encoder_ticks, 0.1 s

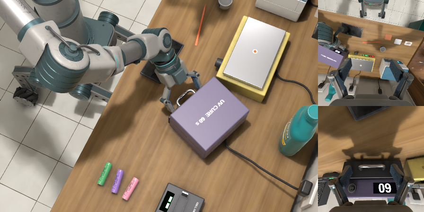R joints 87 36 -127 96 -139 63 -63, 559 -276 36, 49 -31 -82, 51 86 -2, 96. L joints 101 11 -90 81 -81 94 -110, 500 -18 320, 0 0 -100, 0 100 0, 96. Torso joints 425. Camera 651 -745 1314, -12 31 -94, 95 30 -2
3038,2460,606,3140,464,2762,1329,96,3198,2177,1029,2972,1132,3117,800,96,425

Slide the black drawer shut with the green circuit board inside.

3039,2461,607,3136,465,2759,1326,96,3198,2177,1029,2972,1132,3117,800,96,425
